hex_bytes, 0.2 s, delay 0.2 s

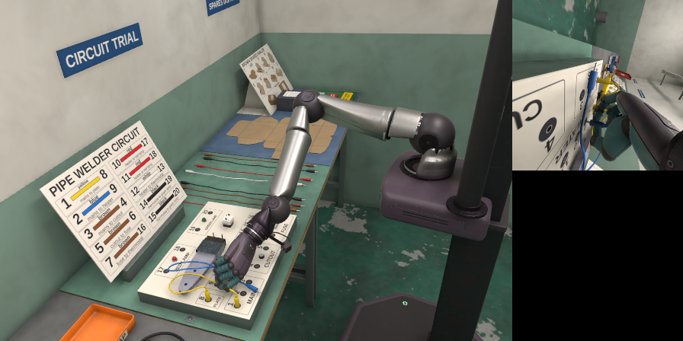R -155 749 761, -84 54 0, 0 0 -100, 0, tips 16 36 106, 22 56 109, 7 45 63, -10 43 56, -22 42 51. Base. Camera 1591, -3 50 87, 100 7 0

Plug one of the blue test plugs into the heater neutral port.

81A8138117FB941801FFF800800800800800800800800800800800800800800800800800800
